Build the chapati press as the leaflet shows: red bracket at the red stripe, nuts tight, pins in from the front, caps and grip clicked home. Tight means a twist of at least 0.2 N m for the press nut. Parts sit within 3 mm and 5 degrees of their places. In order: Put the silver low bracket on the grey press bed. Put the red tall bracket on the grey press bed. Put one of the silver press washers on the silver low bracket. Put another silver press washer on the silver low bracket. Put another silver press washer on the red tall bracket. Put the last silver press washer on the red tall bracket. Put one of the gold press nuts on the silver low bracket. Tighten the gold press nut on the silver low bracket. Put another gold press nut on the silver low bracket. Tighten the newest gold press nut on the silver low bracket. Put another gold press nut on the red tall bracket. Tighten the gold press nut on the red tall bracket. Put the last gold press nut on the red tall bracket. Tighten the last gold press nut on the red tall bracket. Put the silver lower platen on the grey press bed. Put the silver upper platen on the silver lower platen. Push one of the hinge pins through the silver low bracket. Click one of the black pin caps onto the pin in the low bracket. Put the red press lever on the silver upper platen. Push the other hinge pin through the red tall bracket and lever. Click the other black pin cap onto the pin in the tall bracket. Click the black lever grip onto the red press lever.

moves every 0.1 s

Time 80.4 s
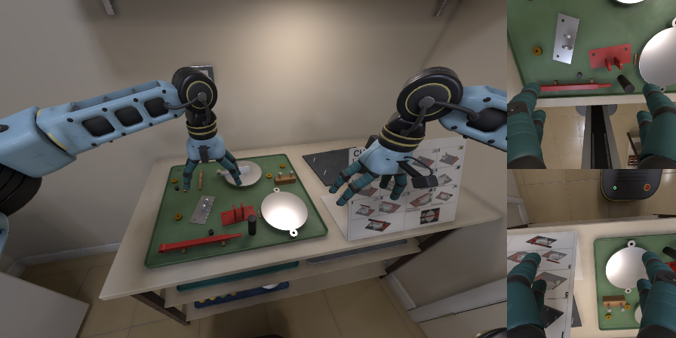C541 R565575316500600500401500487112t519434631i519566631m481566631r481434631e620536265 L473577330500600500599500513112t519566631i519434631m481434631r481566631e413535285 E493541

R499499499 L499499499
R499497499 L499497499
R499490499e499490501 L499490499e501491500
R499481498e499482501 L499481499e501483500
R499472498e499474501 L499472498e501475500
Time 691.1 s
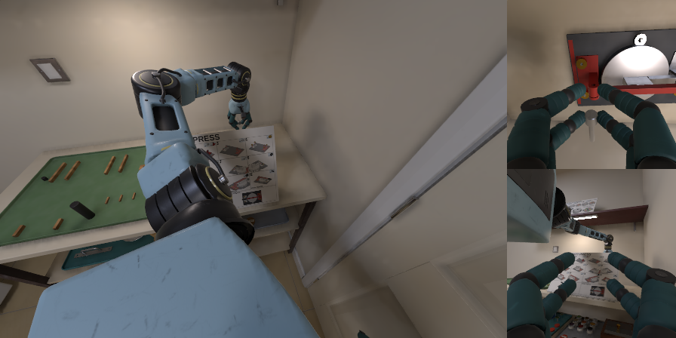C546 R548610242454450573586494550036t519474631i519526631m481526631r481473631e586583149 L485602418496598517403500475012t518514631i519486631m481486629r481513630e447539343 E563546

hold
hold
hold
hold
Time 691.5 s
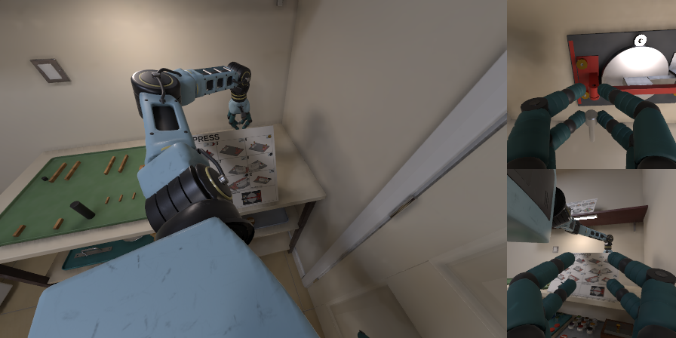C546 R548610242454450573586494550036t519474631i519526631m481526631r481473631e586583150 L484601418496598518403500475012t518514631i519486631m481486629r481513630e447539343 E563546

hold
hold
L501514491
L502529484501499500500
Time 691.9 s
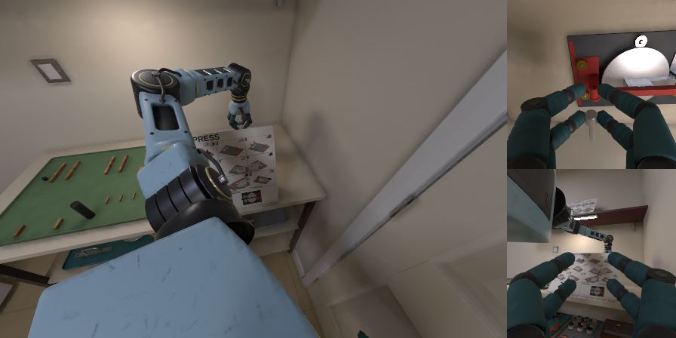C546 R548610242454450573586494550036t519474631i519526631m481526631r481473631e586583150 L485604417495598518403500476012t518514631i519486631m481486629r481513630e447539343 E563546

L503542477
L504544476501499500500
L503542478501499500500
L503538482501499500500
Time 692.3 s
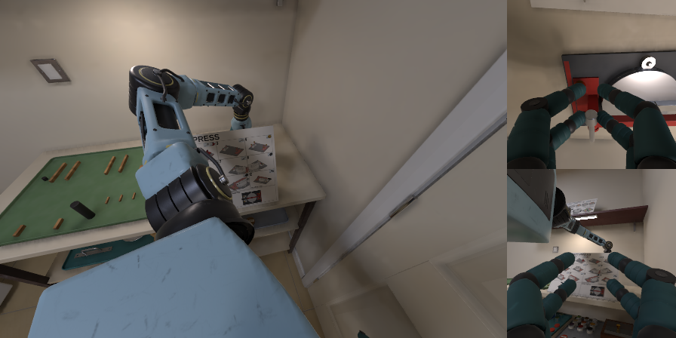C546 R548610242454450573586494550036t519474631i519526631m481526631r481473631e586583150 L486618411495598519403500474012t518514631i519486631m481486629r481513630e446537342 E563546

L501532488
L500526493
L500516496
L500507498
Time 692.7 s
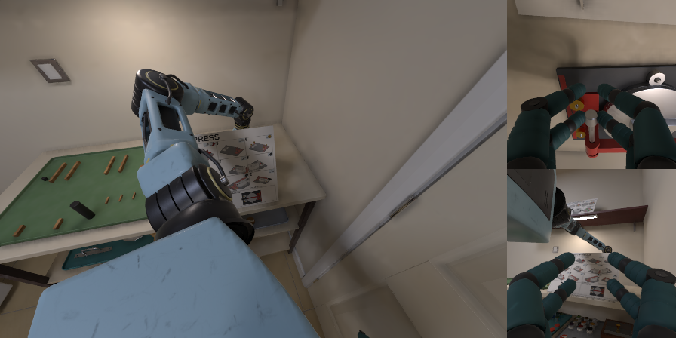C546 R548610242454450573586494550036t519474631i519526631m481526631r481473631e586583150 L486627408495598519404500474012t518514631i519486631m481486629r481513630e446540343 E563546

hold
hold
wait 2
L499499500
L499499501
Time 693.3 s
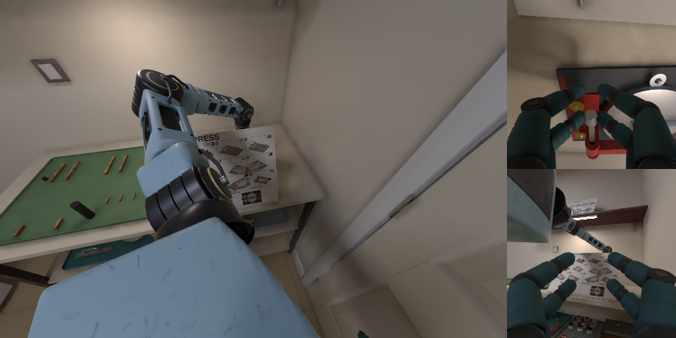C546 R548610242454450573586494550036t519474631i519526631m481526631r481473631e586583150 L486627408495598519404500474012t518514631i519486631m481486629r481513630e446540343 E563546

L498499502
L498499502
L498499502
hold
